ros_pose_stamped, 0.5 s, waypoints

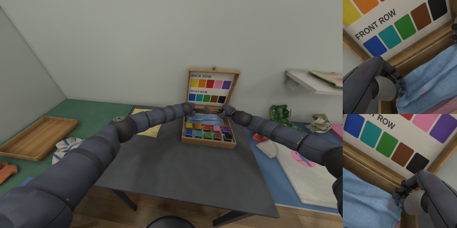R 738 -270 843, 40 15 -90, 91 -1 41, 0, tips 15 47 122, 24 53 125, 6 55 125, -10 43 55, -22 42 51. L 725 -87 842, 22 -18 -96, -97 10 -24, 0, tips 18 -48 121, 19 -60 127, 3 -46 121, -10 -43 56, -22 -42 51. Base. Head 5 42. Camera 134 7 1370, 74 7 -67, 9 -100 0
right_pose: {position: {x: 0.7375, y: -0.2699, z: 0.8426}, orientation: {x: 0.680, y: 0.699, z: 0.201, w: 0.093}}
right_gripper: {position: 0.0000}
right_thumb: {thumb_x: 0.0154, thumb_y: 0.0472, thumb_z: 0.1218}
right_index: {index_x: 0.0239, index_y: 0.0525, index_z: 0.1249}
right_middle: {middle_x: 0.0058, middle_y: 0.0548, middle_z: 0.1255}
right_ring: {ring_x: -0.0098, ring_y: 0.0434, ring_z: 0.0553}
right_little: {little_x: -0.0222, little_y: 0.0422, little_z: 0.0508}
left_pose: {position: {x: 0.7251, y: -0.0866, z: 0.8421}, orientation: {x: -0.654, y: 0.742, z: -0.142, w: 0.021}}
left_gripper: {position: 0.0000}
left_thumb: {thumb_x: 0.0183, thumb_y: -0.0479, thumb_z: 0.1212}
left_index: {index_x: 0.0192, index_y: -0.0600, index_z: 0.1266}
left_middle: {middle_x: 0.0029, middle_y: -0.0464, middle_z: 0.1207}
left_ring: {ring_x: -0.0102, ring_y: -0.0429, ring_z: 0.0559}
left_little: {little_x: -0.0220, little_y: -0.0419, little_z: 0.0507}
base: {forward: 0.0000, left: 0.0000, turn_left: 0.000}
head: {pan: 0.088, tilt: 0.731}

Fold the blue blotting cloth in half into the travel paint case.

right_pose: {position: {x: 0.7429, y: -0.2716, z: 0.8382}, orientation: {x: 0.679, y: 0.698, z: 0.206, w: 0.098}}
right_thumb: {thumb_x: 0.0166, thumb_y: 0.0556, thumb_z: 0.1184}
right_index: {index_x: 0.0220, index_y: 0.0458, index_z: 0.1221}
right_middle: {middle_x: 0.0057, middle_y: 0.0471, middle_z: 0.1215}
right_ring: {ring_x: -0.0102, ring_y: 0.0434, ring_z: 0.0551}
right_little: {little_x: -0.0219, little_y: 0.0421, little_z: 0.0511}
left_pose: {position: {x: 0.7318, y: -0.0872, z: 0.8393}, orientation: {x: -0.652, y: 0.743, z: -0.148, w: 0.029}}
left_thumb: {thumb_x: 0.0199, thumb_y: -0.0710, thumb_z: 0.1082}
left_index: {index_x: 0.0196, index_y: -0.0373, index_z: 0.1174}
left_middle: {middle_x: 0.0046, middle_y: -0.0406, middle_z: 0.1173}
left_ring: {ring_x: -0.0106, ring_y: -0.0427, ring_z: 0.0565}
left_little: {little_x: -0.0216, little_y: -0.0419, little_z: 0.0507}
base: {forward: 0.0001, left: 0.0000, turn_left: 0.000}
head: {pan: 0.090, tilt: 0.732}
